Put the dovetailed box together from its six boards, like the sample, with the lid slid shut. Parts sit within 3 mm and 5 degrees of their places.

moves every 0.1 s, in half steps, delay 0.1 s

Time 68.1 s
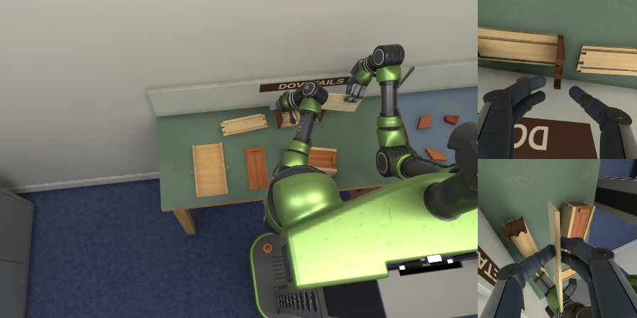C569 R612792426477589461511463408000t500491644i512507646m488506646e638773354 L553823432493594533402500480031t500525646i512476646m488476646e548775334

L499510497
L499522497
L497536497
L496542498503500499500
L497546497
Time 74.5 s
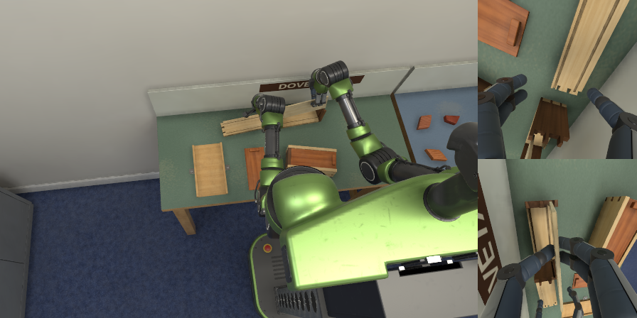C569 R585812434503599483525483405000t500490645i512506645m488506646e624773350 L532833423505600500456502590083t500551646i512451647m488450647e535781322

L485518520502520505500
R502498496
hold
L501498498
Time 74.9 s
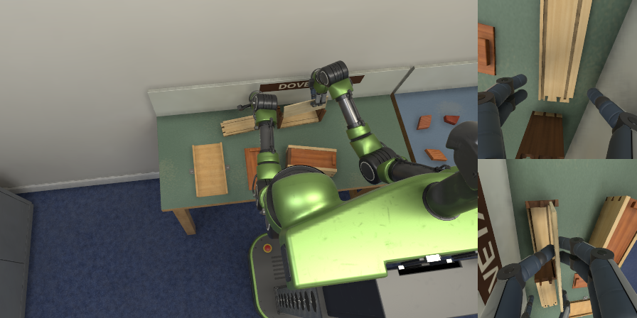C569 R585812434503599483525483405000t500490645i512506645m488506646e624773350 L527838429500600499476501597083t500551646i512451647m488450647e534780326

hold
hold
R501500498503502503500
R500500496508502508500
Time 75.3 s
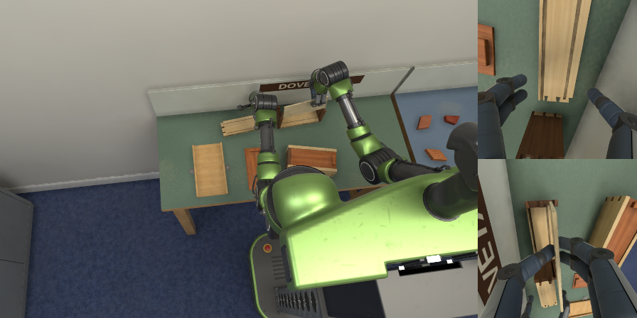C569 R585812434503599483525483405000t500490645i512506645m488506646e624773350 L527838429500600500476500597083t500551646i512451647m488450647e534780326

R500500494509504510500
R500498494509504510500
R500498496506504507500
hold
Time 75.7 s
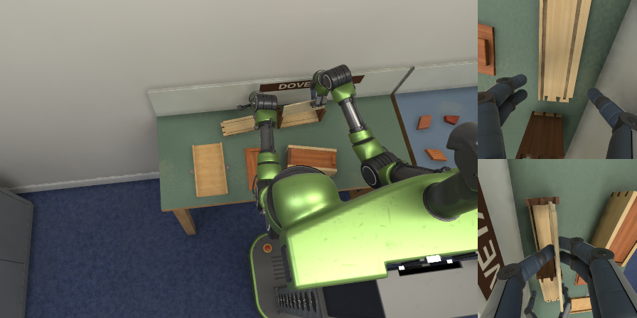C569 R585813433497599488523489403000t500490645i512506645m488506646e626775347 L527838429500600500476500597083t500551646i512451647m488450647e534780326

hold
R501500498
hold
hold
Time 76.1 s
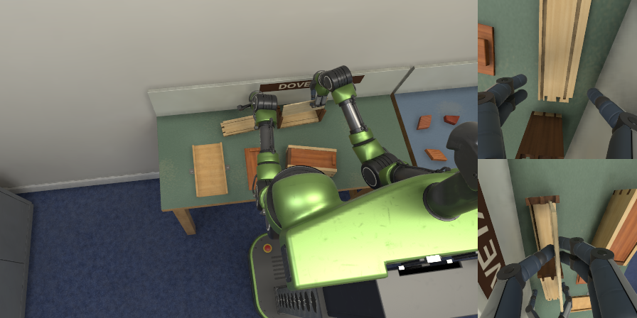C569 R585813433497599489523490403000t500490645i512506645m488506646e626775346 L527838430500600500476500597083t500551646i512451647m488450647e534780326

hold
R501502498502500501500
R501504498
R501508498
R502508496
R502508496
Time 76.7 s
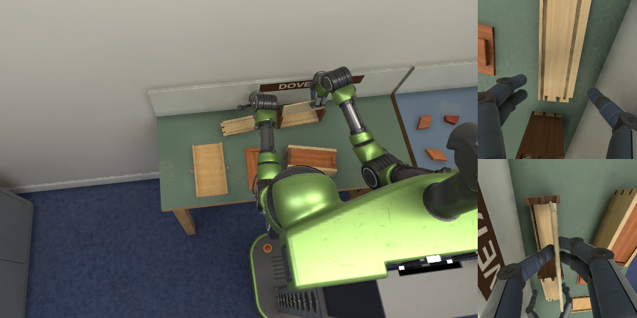C569 R585813434496599490523491403000t500490645i512506645m488506646e626776345 L527838429500600500476500597083t500551646i512451647m488450647e534780326

R501508498499500502500
R501508498500500504500t500526485i500476485m500473483
R503508499500500506500
R505510498500500506500
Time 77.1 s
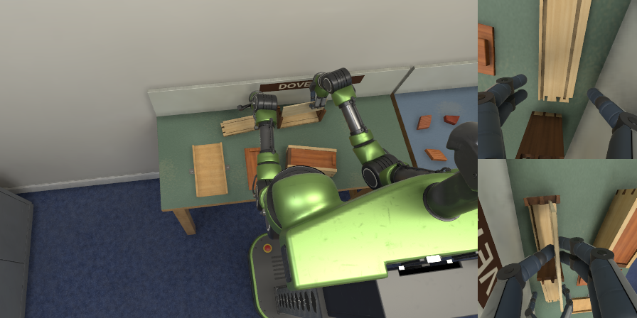C569 R585815433495599489523491403000t500490645i512506645m488506646e627776345 L527838429500600500476500597083t500551646i512451647m488450647e534780326

R507510499
R507508499498500504500
R503504499
hold
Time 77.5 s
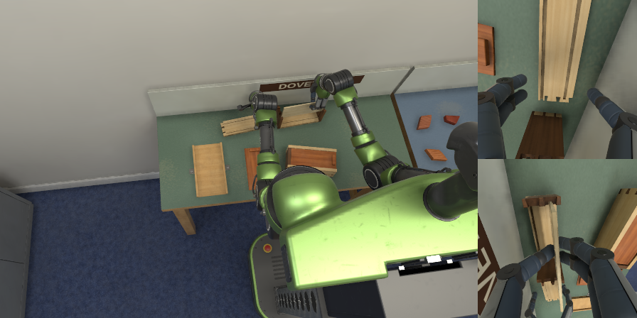C569 R585817433493599489523491403000t500490645i512506645m488506646e628776344 L527838429500600500476500597083t500551646i512451647m488450647e534780326

hold
hold
R501510498
R501522498
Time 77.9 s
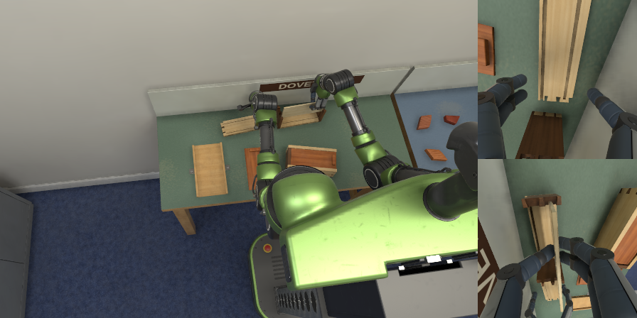C569 R585818434492599488523491403000t500490645i512506645m488506646e628776344 L527838429500600500476500597083t500551646i512451647m488450647e534780326

R501542498
R501552498
R501558498
R501556498503500499500
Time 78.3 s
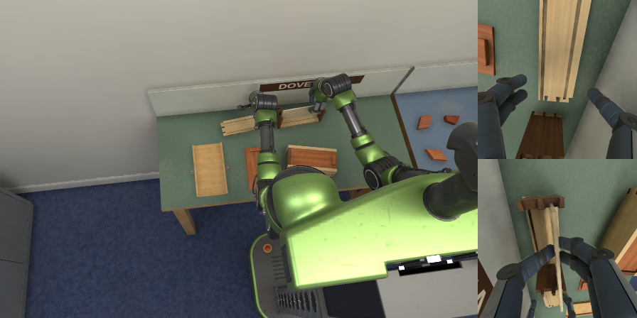C569 R585826434492599488523490403000t500490645i512506645m488506646e628777344 L527838429500600500476500597083t500551646i512451647m488450647e534780326

R501546498
R499536497
R499524497
R501514498
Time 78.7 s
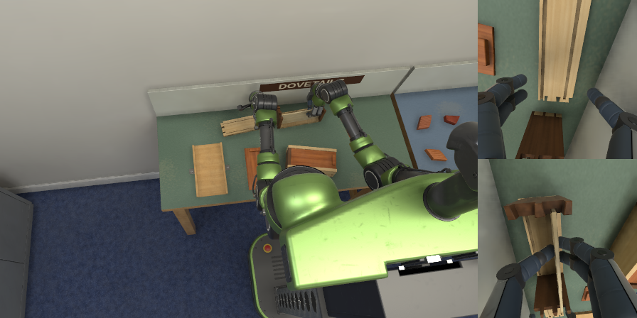C569 R585834434493599489523491403000t500490645i512506645m488506646e628777343 L527838429500600500476500597083t500551646i512451647m488450647e534780326

R501506498
hold
hold
L501512498
Rt500520490i500481490m500479488 L503528499500502500500
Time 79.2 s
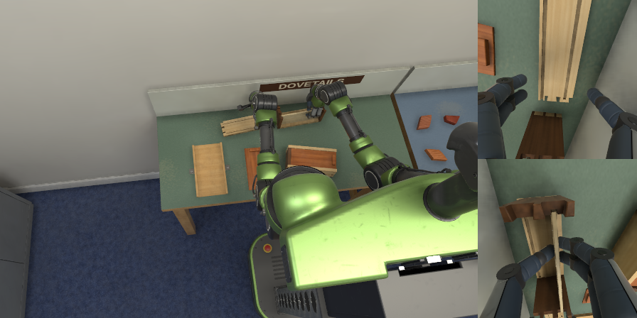C569 R585835434492599489523491403000t500490645i512506645m488506646e628777343 L527838429500600500476500597083t500551646i512451647m488450647e534780326

Rt500507497i500493497m500492497 L503546499
Rt500499500i500501500m500501500 L503552499
Rt500498500i500502500m500502500 L501548498
Rt500497500i500503500m500503500 L501538498t500496500i500503500m500504500
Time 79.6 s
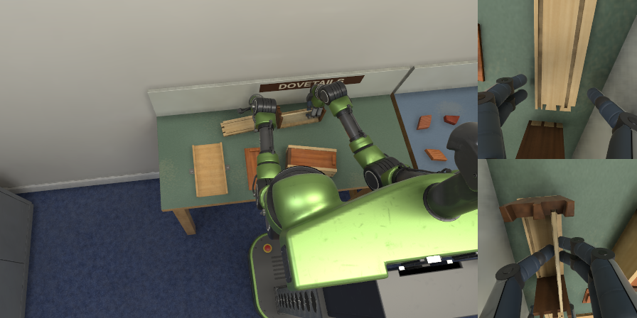C569 R585835434492599489523491403002t500489645i512508646m488507647e628777343 L527846430500600500477500597083t500551646i512451647m488450647e534780326

Rt500496500i500504500m500504500 L501524498t500488500i500511500m500512500
R502498496t500489500i500511500m500513500
R502488496t500492500m500511500 L501502498t500489500i500511500m500511500
R501474498i500508501 Lt500493499i500505499m500505499
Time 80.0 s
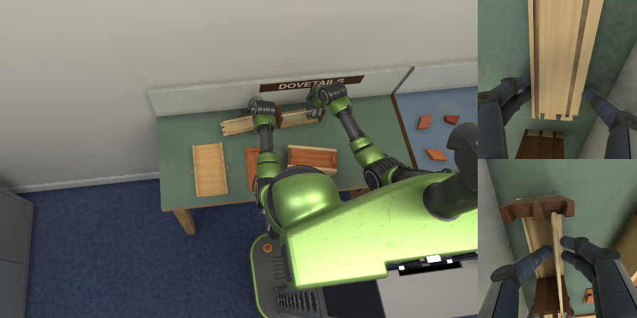C569 R585835434492599489523491403016t500481645i512514646m488515647e628777343 L527851430500600500477500597067t500542646i512457647m488458647e534779327

R500454500 Lt500480496i500514498m500515498
R500440500 Lt500468491i500524496m500525495
R501440498 Lt500468491i500525496m500527495
R501450498 Lt500466490i500529494m500531493
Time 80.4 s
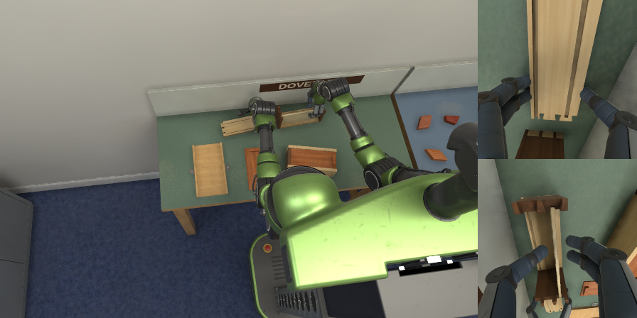C569 R585829434492599489523491403024t500479645i512520647m488520647e628777343 L527851430500600500477500597064t500539645i512458647m488458646e534779327

R501470498 Li500530494
hold
hold
hold
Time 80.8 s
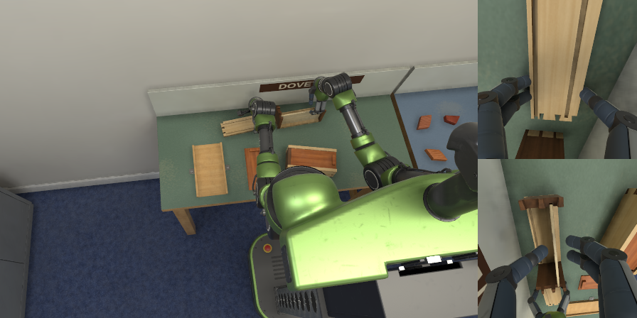C569 R585822434492599489523491403024t500479645i512520647m488520647e628777344 L527851430500600500477500597063t500539645i512458646m488458646e534779328

R498486488493498506500 L501488498
R497468477483496515500t500496500i500505500m500505500 L501474498501500498500
R492438457469496528500t500487500i500513500m500513500 L503452497500496494500
R490416441456494538500t500480500i500521500m500521500 L506434492498492484500
R488402432448492545500t500475500i500526500m500525500 L511422485494482467500
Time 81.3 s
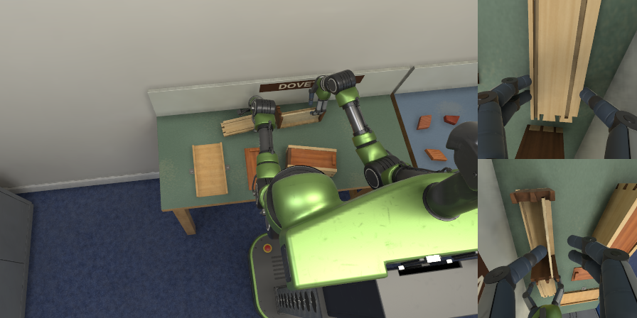C569 R585819431487598483525487404028t500477645i512522647m488522647e629776345 L527848430501600500476501597063t500539645i512458647m488459646e534780327

R487398427445490548500t500478500i500522500m500522500 L514422482492474453500
R485398427445490548500 L517428479487468443500
R484398426445492548500 L520436478485466437500
R484398426442492549500 L521442476482466436500
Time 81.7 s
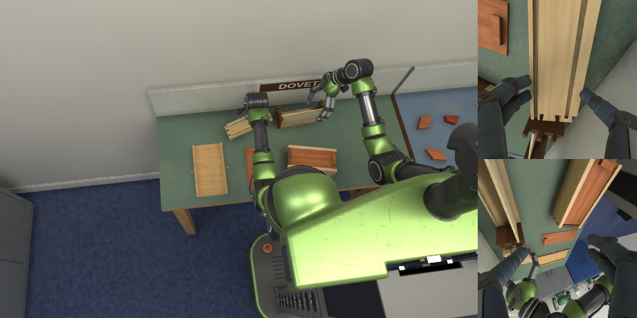C569 R582802419464581454536467413081t500450646i512549647m488548647e632775349 L530835427522598498466510594063t500539645i512458647m488459646e531780326

R485402427445492548500 L522450474479466437500
R488420441455492540500 L522456474477466440500
R492444457469494528500 L522460474477466442500
R495468476480496516500 L524462475475466442500
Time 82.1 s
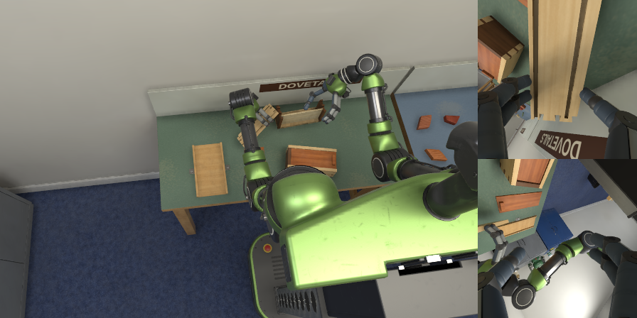C569 R578782404447545429553453430089t500446645i512552647m488552647e635774351 L535824423562578496455539580063t500539645i512458647m488459646e527780326

R498486488 L524464473471466440500
L524466473468468441500
L524466473466468442500
L526466474463468443500
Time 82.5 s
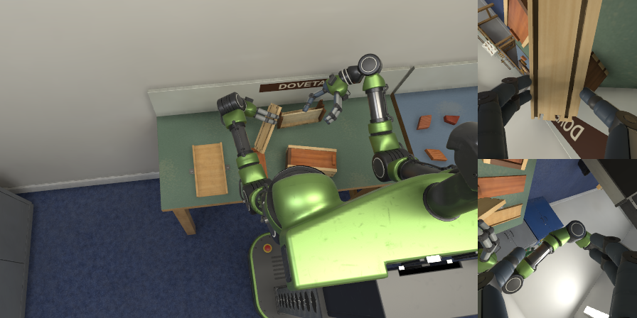C569 R577778402445535424558451435089t500446645i512552647m488552647e635774351 L540817419586550501460568562063t500539645i512458647m488459646e525780324

L527468472462470445500
L527470472461472444500
L527472472460472446500
L529472473458474445500
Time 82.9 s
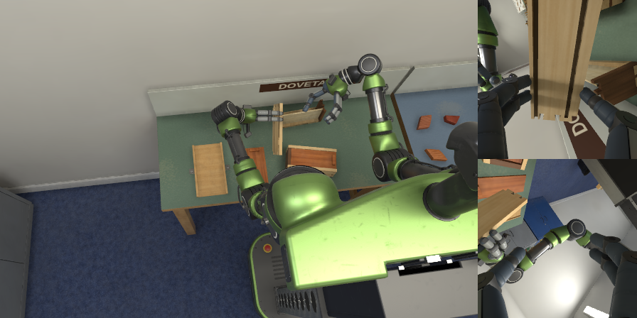C569 R577778402445535424558451435089t500446645i512552647m488552647e635774351 L545811414597519511478590537063t500539645i512458647m488459646e524781320

L530472471455476446500
L530472471454478446500
L530474471453480447500
L532474470451482447500
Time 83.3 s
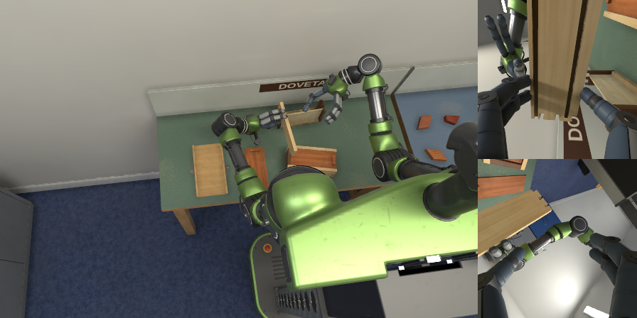C569 R577778402445535424558451435089t500446645i512552647m488552647e635774351 L550805410596491526507599509063t500539645i512458647m488459646e526783314

L532474470449484446500
L533474468447486445500
L532476470447488445500
L532476470446492447500
